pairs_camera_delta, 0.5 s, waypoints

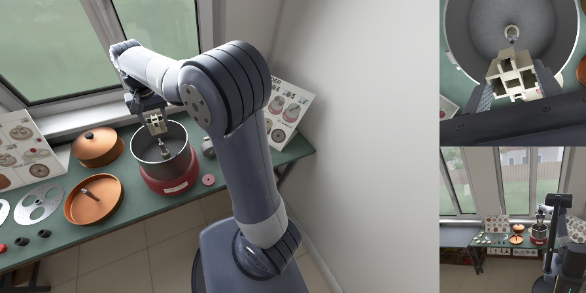R -223 -82 608, 0 61 79, -92 30 -24, 56. Base. Camera 719, 0 -61 -79

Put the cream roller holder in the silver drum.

position x=+7 y=+41 z=+1 grip=-13
